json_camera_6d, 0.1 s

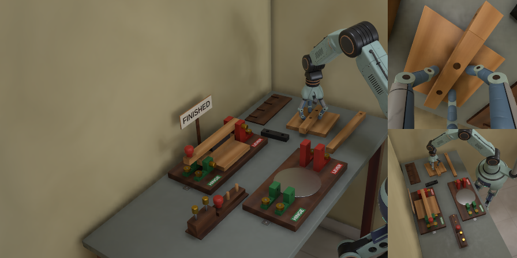R 517 -63 2123, 9 85 52, -83 -23 51, 60, tips 0 -38 147, 33 19 147, -33 19 147. Base. Camera 1150, -9 -85 -52
{"arm": {"position": [0.517, -0.063, 2.123], "rotation": [-0.548, 0.480, -0.685, -0.832, -0.227, 0.507], "gripper": 0.060, "thumb": [0.000, -0.038, 0.147], "index": [0.033, 0.019, 0.147], "middle": [-0.033, 0.019, 0.147]}, "base": [0.000, 0.000, 0.000]}

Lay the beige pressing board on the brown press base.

{"arm": {"position": [0.517, -0.063, 2.123], "rotation": [-0.548, 0.480, -0.685, -0.832, -0.227, 0.507], "gripper": 0.057, "thumb": [0.000, -0.035, 0.147], "index": [0.030, 0.017, 0.147], "middle": [-0.031, 0.018, 0.147]}, "base": [0.000, 0.000, 0.000]}
